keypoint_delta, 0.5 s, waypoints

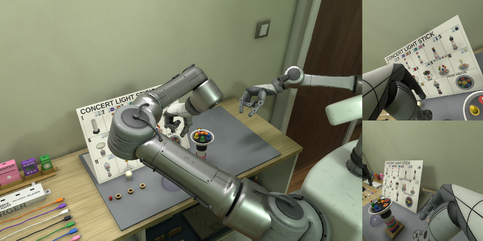R 285 772 1124, -43 71 -56, -80 0 60, 11, tips 15 31 134, 16 71 135, 7 47 80, -11 43 71. L 8 750 958, -4 100 0, 85 3 -53, 12, tips 15 -30 134, 17 -71 136, 7 -46 78, -11 -43 71. Base. Camera 986, 2 59 81, 100 -3 0

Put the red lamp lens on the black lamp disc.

R500500500496499502503499496t500500500i500500500m499500500r500500500 L333506398500501494500501509t500500500i500500500m500499502r500500500 B500500500
